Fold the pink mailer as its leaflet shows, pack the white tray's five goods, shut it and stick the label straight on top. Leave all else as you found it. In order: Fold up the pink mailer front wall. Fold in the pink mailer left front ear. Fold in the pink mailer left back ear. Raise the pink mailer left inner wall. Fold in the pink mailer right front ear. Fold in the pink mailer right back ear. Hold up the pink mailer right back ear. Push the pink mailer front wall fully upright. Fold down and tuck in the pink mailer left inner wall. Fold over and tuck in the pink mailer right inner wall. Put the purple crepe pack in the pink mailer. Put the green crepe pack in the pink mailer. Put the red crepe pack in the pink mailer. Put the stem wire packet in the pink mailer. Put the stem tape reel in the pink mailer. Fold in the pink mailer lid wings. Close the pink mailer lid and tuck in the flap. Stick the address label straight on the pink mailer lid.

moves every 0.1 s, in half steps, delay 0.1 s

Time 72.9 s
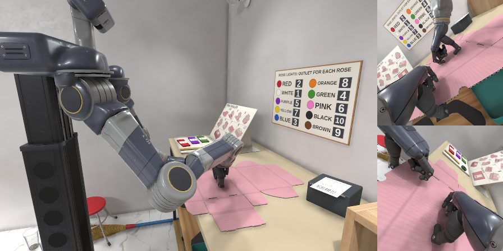C512 R528603434501600500488500599029t516516607i516577607m506544574r490540566l479539560e489556348 L495604445536593508409537481029t516484607i516422607m506456574r490460566l479461559e429568512

Ri499503502 L530446524494500519500t499499499
L538448534e487512485
L545454540e488510487
L550466545t497497498
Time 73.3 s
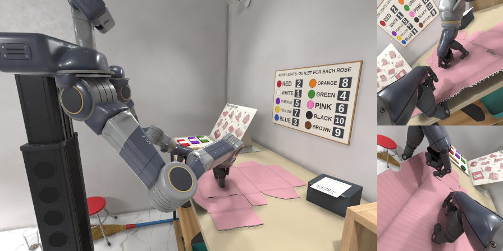C512 R529603435501600500488500599029t515517607i516578607m506544574r490540566l479539560e489557348 L502593450522597504405523480031t518486608i516422607m506456574r490460566l479461559e427571509

Ri499501503 L556482546
Rt501497501 L557502542t497497498
L555516533t497497498
L546522525502500500500t497497498
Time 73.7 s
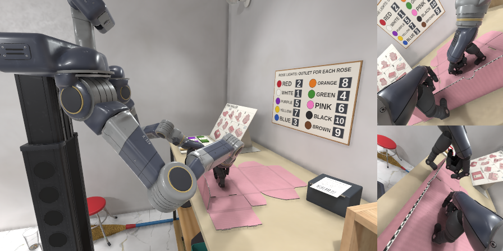C512 R529603435501600500489500599029t515517607i516578607m506544574r490540566l479539560e489557348 L513591458522597504405523480030t517484607i516422607m506456574r490460566l479461559e427570509

Rt502497500 L537520520
Rt502496500 L522512511t498499499
hold
Lt499500499
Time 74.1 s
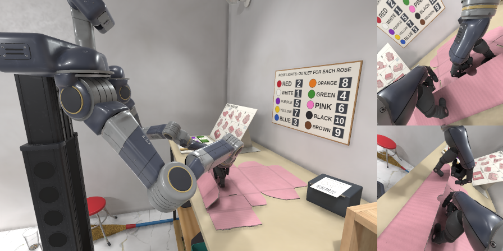C512 R529603435501600501489500599029t515517607i516578608m506544574r490540566l479539560e489557348 L518593461522598504404522481028t515483606i516422607m506456574r490460566l479461559e430570509

Ri500501502
L503504505
Rt502496500i500500502 L489498502
L469492500
L446486495
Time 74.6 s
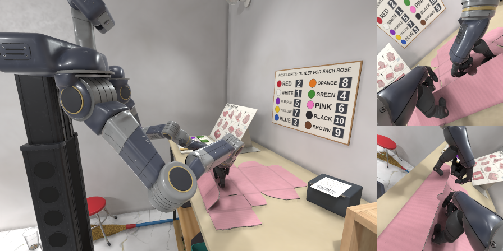C512 R529603435501600500488500599029t516517607i516578608m506544574r490540566l479539560e489557348 L518593461522597504405522480028t515483606i516422607m506456574r490460566l479461559e429570509

R491518492t502496500 L428486492t501501500e466494518
R492506490 L424502493500502502500t501502500e467482534
R493492484 L431518500501506504500
R500488469 L451518511502516511500t501501500
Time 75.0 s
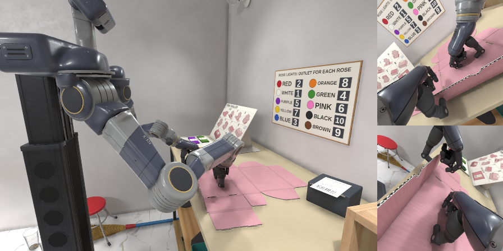C512 R528603434500600499488501599032t517514607i516579608m506544574r490540566l479539560e489557348 L503592460522597504404522482028t515483606i516422607m506456574r490460566l479461559e422568514

R505490456t499501499 L470510518501526515500t501501500
R505504464t498502499i500499498 L482506521499530516500
R502516480 L487504524501530516500
R500522492 L489502524501530516500
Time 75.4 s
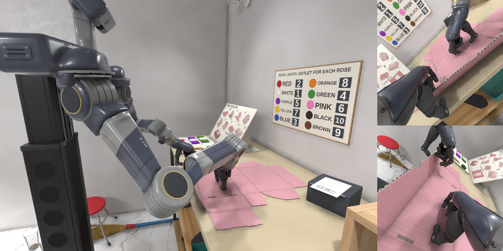C512 R529602427500600499488501599030t516515607i516578608m506544574r490540566l479539560e486557344 L497594464513599501401513500029t516484607i516422607m506456574r490460566l479461559e418559525

R499522496 L489502522499528516500
R498524498 L492502519499524514500
L495504513500518510500
Ri500499501 L498504508499510506500
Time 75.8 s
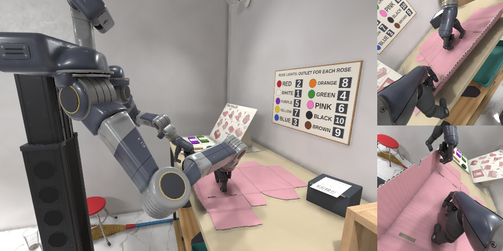C512 R529603427501600499488501599030t516516607i516578607m506544574r490540566l479539560e485558344 L494594468503600500402503518029t516484607i516422607m506456574r490460566l479461559e419547535

hold
L500500500
Ri500499502
L502500500500502500500
L514508513500508500500
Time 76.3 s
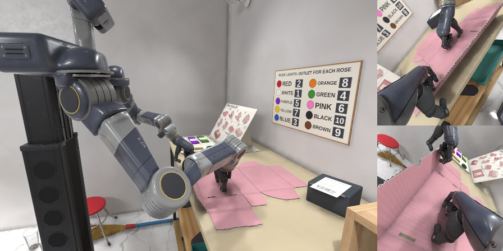C512 R529603427501600499488501599030t516516607i516578607m506544574r490540566l479539560e486558344 L494595469500600500403500522029t516484607i516422607m506456574r490460566l479461559e419544537

Rt501499501 L528512524502514500500
Ri500499502 L548500526502518500500
L561484520500520500500
L556480507498526500500
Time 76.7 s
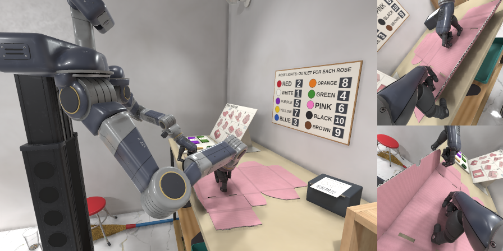C512 R529603427501600499488501599030t516516607i516578607m506544574r490540566l479539560e486558344 L499596473500600501405500531029t516484607i516422607m506456574r490460566l479461559e423538540

L542484492500532500500
R498524498i499499502 L532486482500536500500t499500500
L525486474500536500500e551452500
Rt499500500 L518486469500534500500e548460495
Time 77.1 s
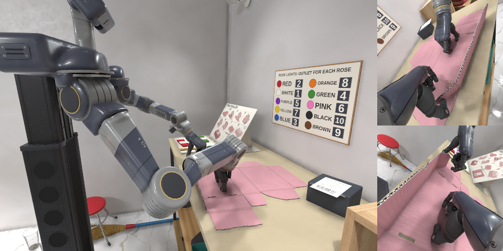C512 R530603427501600499488501599030t516516607i516578607m506544574r490540566l479539560e486558344 L509592472500600501415500552030t516484607i516422607m506456574r490460566l479461559e435526542

L511488464500534500500e542472492
L504488458498536500500
L497488453498536500500t500499499
L489492451500536500500
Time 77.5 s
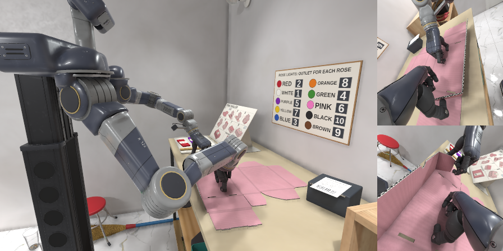C512 R529603427501600499488501599030t516516607i516578607m506544574r490540566l479539560e486558344 L512589465500600500432500573030t515485607i516422607m506456574r490460566l479461559e444520540

L482498447500536500500
Ri500500503 L476504448500534502500
L471510449500534502500e530508482
Ri499500503 L468516455500536500500t501500500
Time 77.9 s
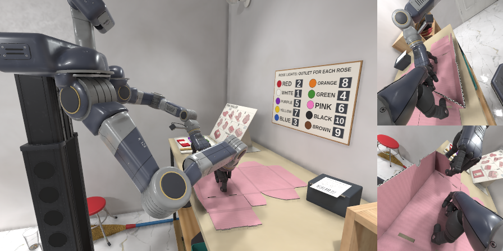C512 R529603427501600499488501599030t516516607i516578607m506544574r490540566l479539560e486558344 L508589454500600500454500589029t515484607i516422607m506456574r490460566l479461559e451522537

L465522460500534500500
L466522467500528500500
L474518476500522500500t501500500
L494496491498512500500
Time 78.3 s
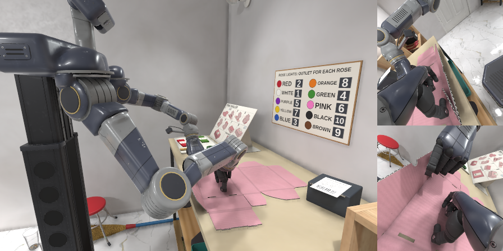C512 R529603427501600500488500599030t516516607i516577607m506544574r490540566l479539560e486558344 L501593445500600500477500597029t516484607i516422607m506456574r490460566l479461559e455525533

L516468503496504499500
L536440511494500499500e501482504
L551428518490500498500e501482504
Rt499501500i499501502 L569442542489500496500e495494505
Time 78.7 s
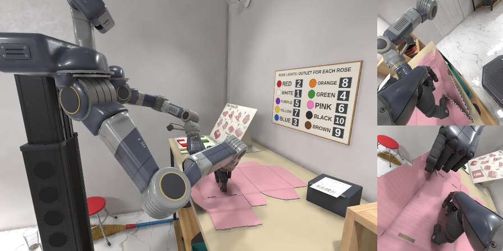C512 R529603427501600500488500599030t516516607i516577607m506544574r490540566l479539560e486558344 L502589444501600498483502598029t516484607i516422607m506456574r490460566l479461559e456525533

L583466565489500492500e489512504
L590486581490500488500e488526500
L591498587490500488500e495528493
L589506587490500488500e507522487
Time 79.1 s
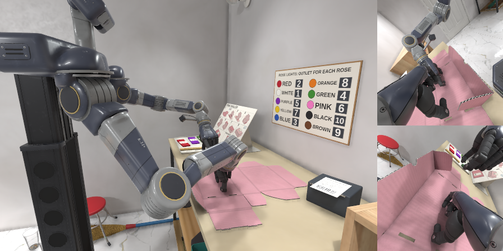C512 R529603427501600500488500599030t516516607i516578607m506544574r490540566l479539560e485558344 L521578457507599489483512598029t516484607i516422607m506456574r490460566l479461559e454526533

L585514584490502488500e518518481
L575536576494502489500
L562558565497500493500
L549572553499500496500
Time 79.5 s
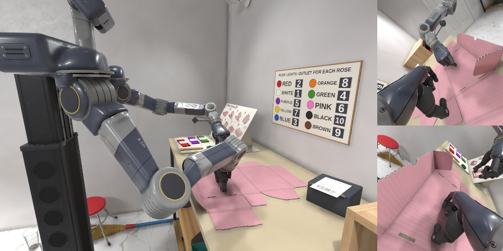C512 R529603427501600500488500599029t516516607i516578607m506544574r490540566l479539560e485558344 L539581475516597482486520597029t516484607i516422607m506456574r490460566l479461559e458531529

L535574540
L523562527
L515542517
Ri499500503 L508522510
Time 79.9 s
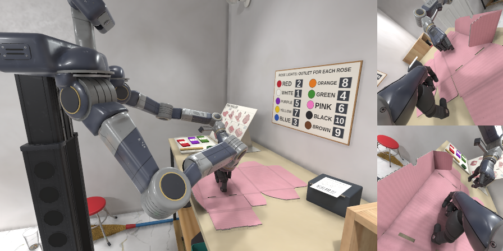C512 R529603427501600500488500599029t516516607i516578607m506544574r490540566l479539560e485558344 L547595483517597481486522597029t516484607i516422607m506456574r490460566l479461559e464537521

hold
Rt500499500
Ri499501503
L500502500
L500510498
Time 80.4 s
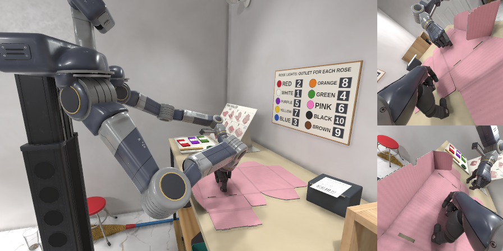C512 R529603427501600500488500599029t516516607i516577607m506544574r490540566l479539560e485558344 L548599485517597481486521597029t516484607i516422607m506456574r490460566l479461559e466537519

L503518496e508498491
L503520496
L503516496
Ri499502503 L502510490
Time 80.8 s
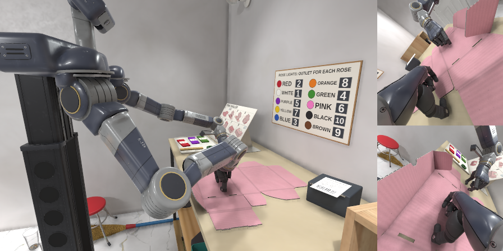C512 R529603427501600500488500599029t516516607i516577607m506544574r490540566l479539560e485558344 L549602485517597481486521597029t516484607i516422607m506456574r490460566l479461559e467537518

L501506484
Rt500499501 L502506480
L502504482t500501500
L501500486
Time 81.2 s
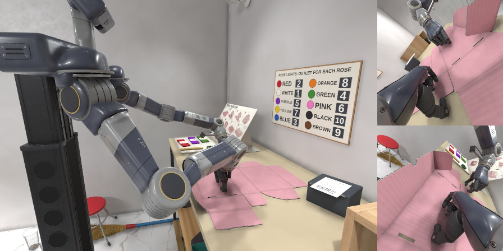C512 R529603427501600500488500599029t516516607i516577607m506544574r490540566l479539560e485558344 L549602483518597482486521597029t516483607i516422607m506456574r490460566l479461559e467538517

Ri499503503 L500496490
L500486490
L500474488
L502462480t500498499
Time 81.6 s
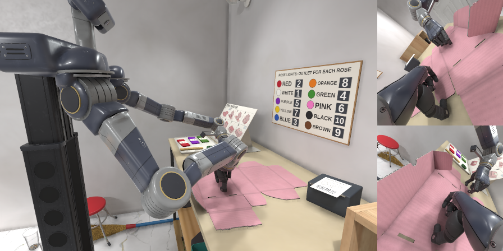C512 R529603427501600500488500599029t516516607i516577607m506544574r490540566l479539560e486558344 L549601482517597482486521597031t516486607i516422607m506456574r490460566l479461559e467538517

L504454472
Ri499504503 L505450454t499496499
L507452436e510478502
L508468418500502502500
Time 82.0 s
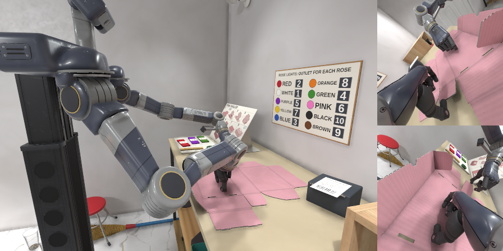C512 R529603427501600500488500599029t516516607i516577607m506544574r490540566l479539560e485558344 L550593479518597482485521597032t516486608i516422607m506456574r490460566l479461559e466535520

Ri499505503 L510490408502502502500t500496498
Rt500500499 L511522406505500503500t500497499
L511546416510498502500t501500500e528508463
Rt500499500 L508564438510498502500t501505501e524512462
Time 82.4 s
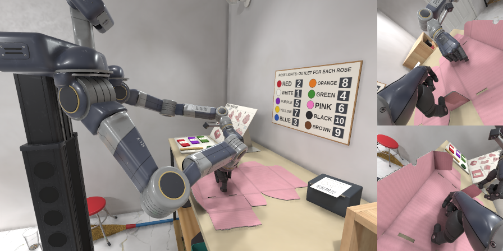C512 R530603427501600500488500599029t516516607i516577607m506544574r490540566l479539560e485558344 L552585463517597484486519597025t515480605i516422607m506456574r490460566l479461559e471531516

L506566458508498502500t501508502
L502560478508498502500t501510502
L499546494506500499500t501512502
L498514508t501513502
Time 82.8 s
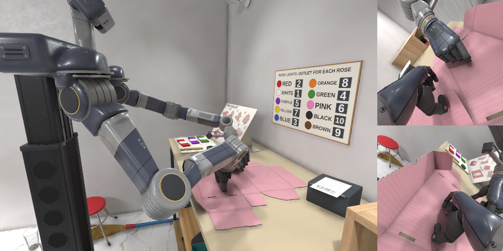C512 R530603427501600501488499599029t516517606i516578607m506544574r490540566l479539560e485558344 L554597449515599492484510598022t516476605i516422607m506456574r490460566l479461559e476534508

Rt500497501i499503503 L497484514t501513501
L498454508t501507500
L499440506e500466520
Rt501498501 L499434506t500501499
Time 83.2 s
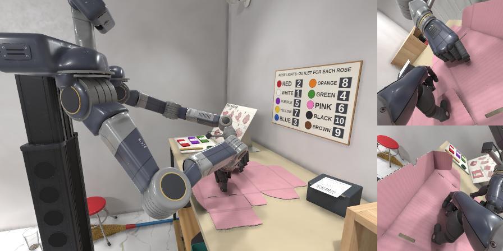C512 R530603427501600500488500599029t515516607i516578607m506544574r490540566l479539560e485558344 L553595451516599493484509598034t517489608i516422607m506456574r490460566l479461559e475533510

L499440506t499496498
L499454504t499494498
L499470504t499496499
L500484502
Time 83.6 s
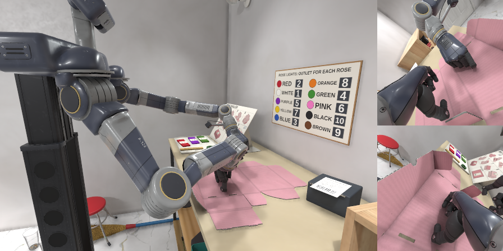C512 R530603427501600500488500599029t516516607i516578607m506544574r490540566l479539560e485558344 L553582452516598493484509598031t516486607i516422607m506456574r490460566l479461559e475526514

hold
hold
Rt501497500
hold
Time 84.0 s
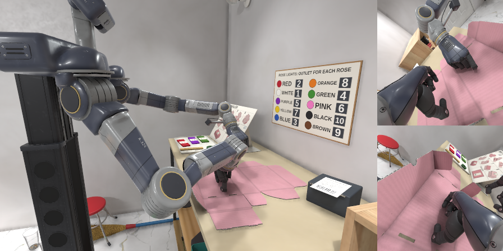C512 R530603427501600500488500599029t516516607i516578607m506544574r490540566l479539560e486558344 L553580453516599493484509598030t516484607i516422607m506456574r490460566l479461559e475525514

L498502502
L488502518500500502500
Rt501497501 L476500536497500504500e476502530
L462500558495500505500e460504545
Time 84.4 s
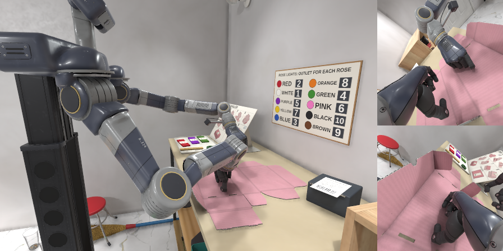C512 R530603427501600500488500599029t516516607i516578607m506544574r490540566l479539560e486558344 L551580455515599493484510598030t516484607i516422607m506456574r490460566l479461559e474525515

L451500574495500505500e449508553
Ri499505503 L444502585493500507500e438512555
L442502588493500507500e437512551
L442502588495500507500e438510545
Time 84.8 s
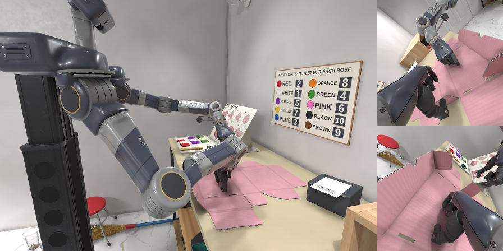C512 R530603427501600500488500599029t516516607i516578607m506544574r490540566l479539560e486558344 L542580469512599489484513598030t516484607i516422607m506456574r490460566l479461559e463527526

L442502588495502507500e437506538
L440502588493502507500e440508533
L442504588493500507500e444508527
L447516581495500507500e453508519
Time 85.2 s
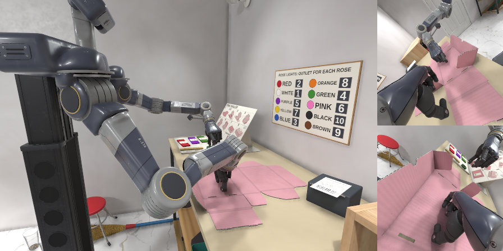C512 R530603427501600500488500599029t516516607i516578607m506544574r490540566l479539560e486558344 L528581488508598484484518597030t516484607i516422607m506456574r490460566l479461559e449529535

L453532570495500507500
L471556543
L489572516
L500566500
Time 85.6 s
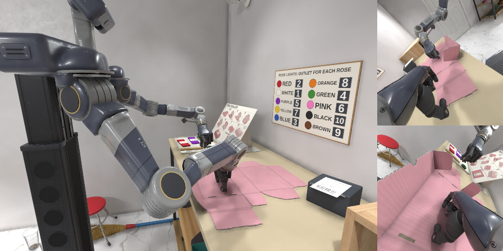C512 R530603427501600500488500599029t516516607i516578607m506544574r490540566l479539560e486558344 L518588503504598479483521596030t516484607i516422607m506456574r490460566l479461559e440533538

L502548498e510514490
L500524498
Rt501496501
Ri498506504 L500500500
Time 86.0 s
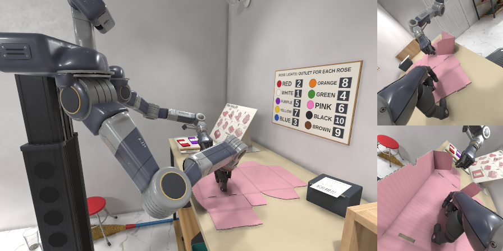C512 R530603427501600500488500599029t516516607i516578607m506544574r490540566l479539560e486558344 L518598503504598479483521596030t516484607i516422607m506456574r490460566l479461559e442537535

Rt502496501
hold
Rt502496500i498506503 L501508496
L499518496
Ri498507503 L499524494
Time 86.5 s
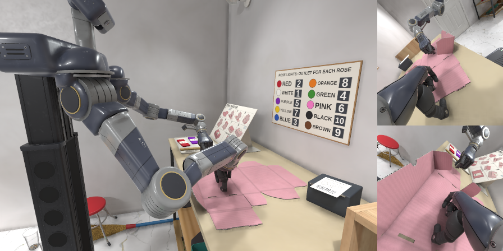C512 R530603427501600500488500599029t516516607i516577608m506544574r490540566l479539560e486558344 L518600503504598480483521596030t516484607i516422607m506456574r490460566l479461559e442538535

L499520494
L500512490
L501506484
L502506480
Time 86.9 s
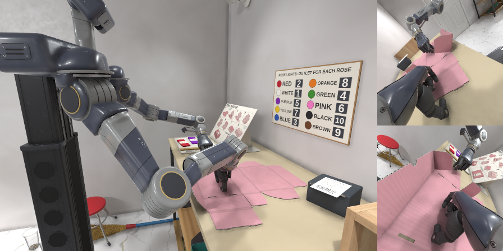C512 R530603427501600500488500599029t516516607i516577608m506544574r490540566l479539560e486558344 L518602502504598480482520596030t515484607i516422607m506456574r490460566l479461559e442539534

Rt502497500 L502506480t501500500
L501502484
Ri498508503 L500498490500500502500
L500496490507500504500
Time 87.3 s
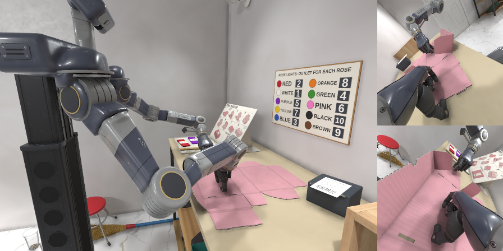C512 R530603427501600500488500599029t516516607i516577608m506544574r490540566l479539560e486558344 L518602499504598481482520596030t515485607i516422607m506456574r490460566l479461559e442540534

L500496488518500504500t501498499e506476509
Ri498508503 L500494488526500503500
L500492488529500506500t501497499
L501492486531500506500
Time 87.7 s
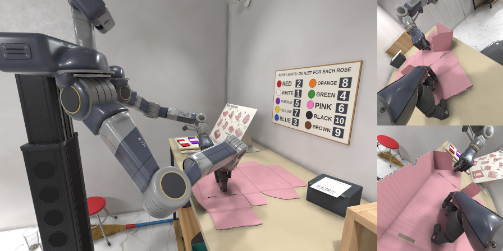C512 R530603427501600500488500599029t516516607i516577607m506544574r490540566l479539560e486558344 L518601499501600496482505598031t516485608i516422607m506456574r490460566l479461559e443535536

Ri498508503 L501492486533500507500
L501490486533500507500t501497498e530454502
Ri498509503 L501488484533500507500t500496498e535452497
L500482478531500506500e540452492
